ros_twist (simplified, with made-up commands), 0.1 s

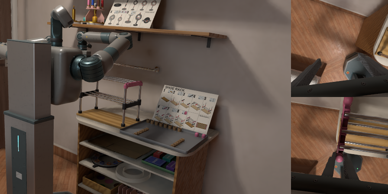R 448 186 313, 0 0 -100, -5 -100 0, 24. L 419 482 260, 0 0 -100, 39 -92 0, 128. Base. Camera -956 -1132 602, 85 47 -22, 50 -86 8

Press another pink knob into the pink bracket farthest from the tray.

right_twist: {linear: {x: 0.000, y: 0.000, z: -0.004}, angular: {x: 0.00, y: 0.00, z: 0.00}}
right_gripper: {position: 0.039}
left_twist: {linear: {x: 0.000, y: 0.000, z: 0.000}, angular: {x: 0.00, y: 0.00, z: 0.00}}
left_gripper: {position: 0.128}
cmd_vel: {linear: {x: 0.000, y: 0.000}, angular: {z: 0.00}}
